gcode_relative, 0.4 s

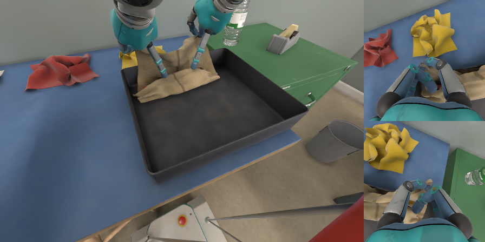R 516 -261 105, 72 -1 -69, -33 -88 -33, 0, tips 0 -3 121, -17 0 79, 0 10 124, -99 0 106. L 518 -87 102, 72 -1 -69, 30 -90 32, 0, tips 0 7 123, -17 0 79, 0 -6 121, -97 0 107. Base. Head -26 52. Camera 144 -33 254, 56 -27 -78, -44 -90 0

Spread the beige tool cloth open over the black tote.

T1 G91 G1 X3.7 Y-6.8 Z-7.6 A3.9 B10.3 C-5.0 S0.0
T2 G91 G1 X5.0 Y4.5 Z-6.8 A-4.0 B9.8 C5.0 S0.0
